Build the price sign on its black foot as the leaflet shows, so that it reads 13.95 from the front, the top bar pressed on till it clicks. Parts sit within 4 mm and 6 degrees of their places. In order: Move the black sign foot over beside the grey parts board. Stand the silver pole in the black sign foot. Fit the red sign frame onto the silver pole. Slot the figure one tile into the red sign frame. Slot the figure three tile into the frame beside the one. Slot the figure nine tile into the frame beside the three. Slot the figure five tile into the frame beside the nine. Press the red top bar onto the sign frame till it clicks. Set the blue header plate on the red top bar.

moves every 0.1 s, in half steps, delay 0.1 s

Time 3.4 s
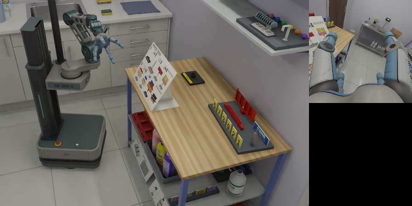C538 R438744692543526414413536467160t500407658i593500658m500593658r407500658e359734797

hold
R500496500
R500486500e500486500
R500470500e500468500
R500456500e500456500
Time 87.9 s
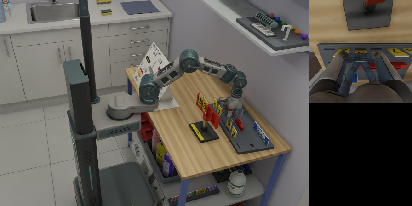C538 R621793605502600500550499586005t500489657i512500656m500512656r487500657e552705610

R485428501498496476500
R486416497497494473500
R486412491497492475500
R471414481496492483500
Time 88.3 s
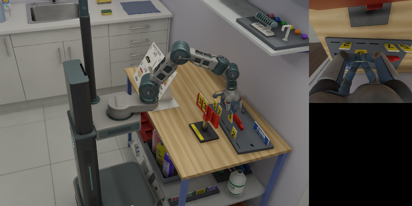C538 R619779605519598499547492588005t500489657i512500656m500512656r487500657e538694611

R453420476496494494500
R439426475497496503500
R431432474496496509500e445482505
R426438476498496516500e456488505
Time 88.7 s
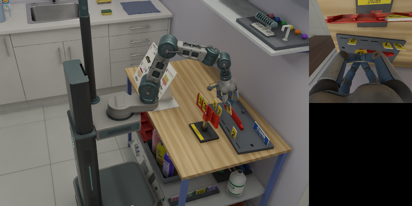C538 R610761601526597498542491590005t500489657i512500656m500512656r487500657e523687611

R424444480500496522500m499480488
R432454481503498527500
R444466483504500529500
R465484491503500527500m499480488r522500487
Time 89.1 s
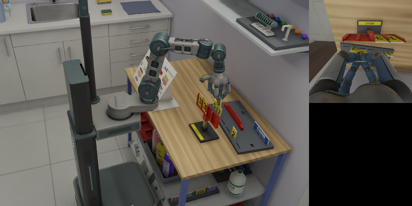C538 R595749596514599498541496591005t500489657i512500656m500512656r487500657e515685611

R482496496501500520500m499480488
R492500499m499480488
R496502500500500504500m499480488
Rm499480488
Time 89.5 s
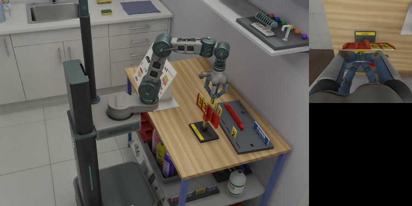C538 R589747595500600499541501591005t500489657i512500656m500512656r487500657e518686610

Rm498480488
Rm498480488
R500510504m498480488
R500520506499502497500m498480488
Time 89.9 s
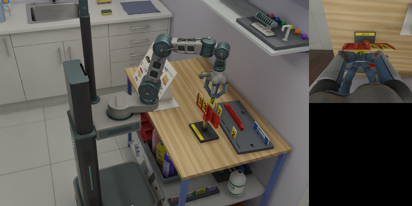C538 R589747595500600499541501591005t500489657i512500656m500512656r487500657e518686610

R500524506m498480488
R499520504t500513493m498480488
R499518502m498480488
R500520500m498480488
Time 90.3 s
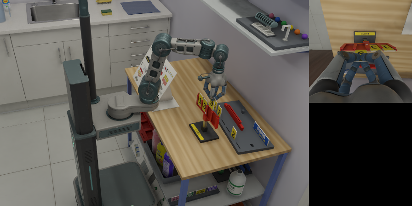C538 R589752596501600499542501591005t500488657i512500656m500512656r487500657e518685611

R498530499m498480488
R498538499m498480488
R500544500m498480488r522500486
R500546500m498480488
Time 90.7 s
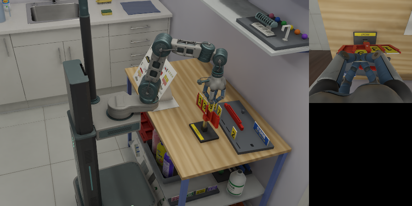C538 R589758596501600499542501591005t500488657i512500656m500512656r487500657e518686611

R498542499m498480488
R498534499t499513493m498480488
R500520500t499513493m498480488
Rt499513493m498480488
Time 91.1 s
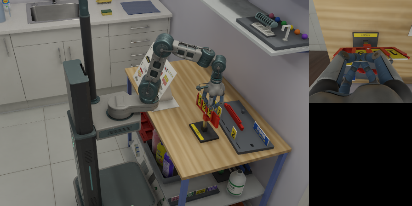C538 R589767596501600499542501591005t500488657i512500656m500512656r487500657e519686610

Rt499513493m498480488
Rt499513493m498480488
Rt500510495i486500492m498485492r517500491
Rt500503498i495500497m499495497r506500497
